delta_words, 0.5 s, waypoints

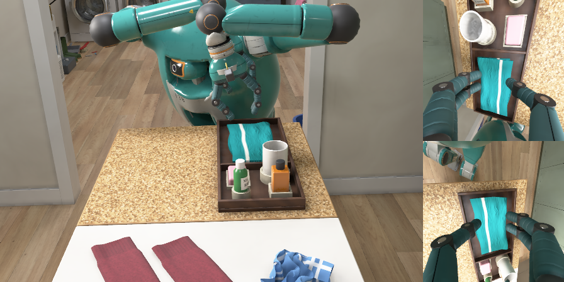R 59 447 1353, 28 96 -1, 96 -28 -1, 42, tips 0 -30 145, 12 29 147, -12 29 146. L 56 446 1151, 28 96 -1, -96 28 1, 43, tips 0 30 146, 12 -29 147, -12 -30 146. Base. Camera 1398, -2 42 91, 100 4 0

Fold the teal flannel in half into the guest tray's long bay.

done
